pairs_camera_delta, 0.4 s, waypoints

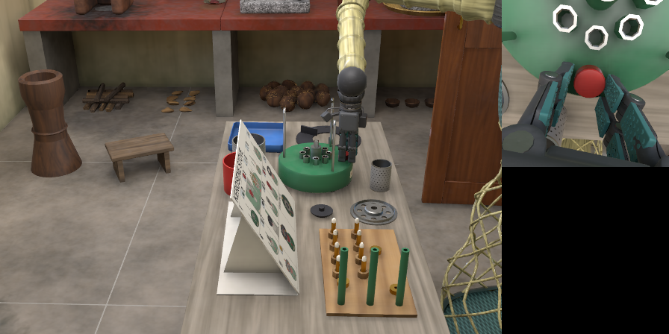R 297 -43 1904, 2 88 47, 25 -46 85, 39. Camera 943, -2 -88 -47

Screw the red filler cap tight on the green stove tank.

position x=-2 y=-5 z=+9 rotation rx=-1.0 ry=-41.3 rz=-21.8
